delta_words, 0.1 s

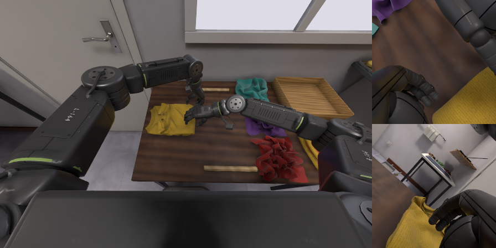R 29 478 301, -39 92 2, -92 -39 3, 42, tips 13 12 104, 18 67 105, 4 66 105, -11 67 102, -23 69 92. L 31 484 419, -43 90 -2, -90 -43 -2, 41, tips 13 -13 104, 18 -66 105, 3 -67 105, -10 -67 102, -23 -68 92. Base. Head 0 58. Camera 1310, 0 85 53, 100 0 0

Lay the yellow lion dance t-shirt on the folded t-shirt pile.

R right 13 down 22 away 1 tipleft 6 close 1t500500500i500500500m500500500r500500500 L right 8 down 19 near 1 tipleft 5 close 1t500500500i500500500m500500500r500500500 B500500500 E500500
